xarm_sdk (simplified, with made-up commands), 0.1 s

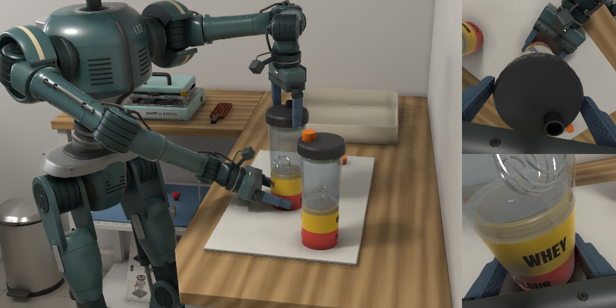R 477 219 30, 67 64 -38, 69 -72 0, 77. L 478 219 248, -1 2 -100, -91 41 1, 110. Base. Camera 1564 -962 799, -68 63 -38, 68 73 -3
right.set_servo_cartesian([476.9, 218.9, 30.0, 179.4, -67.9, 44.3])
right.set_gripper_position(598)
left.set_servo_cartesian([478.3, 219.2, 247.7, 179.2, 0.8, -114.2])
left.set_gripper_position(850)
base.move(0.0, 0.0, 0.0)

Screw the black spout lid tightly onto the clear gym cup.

right.set_servo_cartesian([476.8, 218.9, 30.0, 179.6, -67.9, 44.1])
right.set_gripper_position(564)
left.set_servo_cartesian([478.2, 219.5, 247.7, 179.3, -0.2, -110.2])
left.set_gripper_position(541)
base.move(0.1, -0.1, 0.0)
